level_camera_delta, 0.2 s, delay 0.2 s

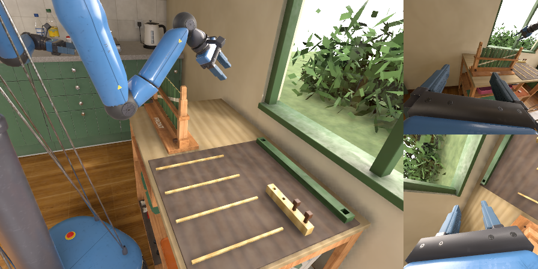R 102 240 871, 67 69 28, -29 59 -76, 48. L -646 295 1278, 98 14 11, 11 0 -99, 94. Base. Camera 589, 4 52 86, 100 -7 0

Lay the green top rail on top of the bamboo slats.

R586500472510512529499 L500500500 B500500500
